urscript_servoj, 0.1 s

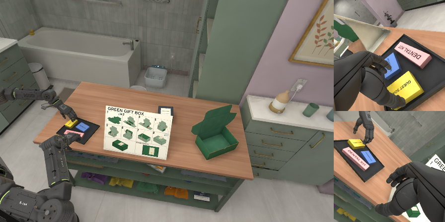R joints 105 73 -85 138 81 -63 39, 416 -170 172, 11 7 -99, 84 52 13, 47, tips 13 9 105, 17 69 106, 4 69 105, -10 69 102, -23 71 92. L joints 91 51 -94 96 114 -50 -37, 535 128 65, 3 -9 -100, -29 95 -10, 61, tips 13 -2 105, 18 -76 105, 4 -76 106, -11 -77 102, -23 -78 91. Torso joints 608. Base. Camera 235 -915 1074, 59 41 -70, 63 -77 8
servoj([1.8256, 1.2738, -1.4815, 2.4165, 1.4054, -1.1064, 0.6884]) # right
rq_move(106) # right
set_thumb([0.013, 0.009, 0.105]) # right
set_index([0.017, 0.069, 0.106]) # right
set_middle([0.004, 0.069, 0.105]) # right
set_ring([-0.010, 0.069, 0.102]) # right
set_little([-0.023, 0.071, 0.092]) # right
servoj([1.5917, 0.8822, -1.6493, 1.6825, 1.9919, -0.8645, -0.6404]) # left
rq_move(61) # left
set_thumb([0.013, -0.002, 0.105]) # left
set_index([0.018, -0.076, 0.105]) # left
set_middle([0.004, -0.076, 0.106]) # left
set_ring([-0.011, -0.077, 0.102]) # left
set_little([-0.023, -0.078, 0.091]) # left
set_torso([0.608])
set_base([0.000, 0.000, 0.0000])

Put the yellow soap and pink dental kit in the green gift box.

set_index([0.018, 0.069, 0.106]) # right
servoj([1.5844, 0.8789, -1.6520, 1.6796, 1.9875, -0.8617, -0.6468]) # left
rq_move(59) # left
set_middle([0.004, -0.077, 0.106]) # left
set_ring([-0.011, -0.078, 0.102]) # left
set_little([-0.023, -0.078, 0.090]) # left
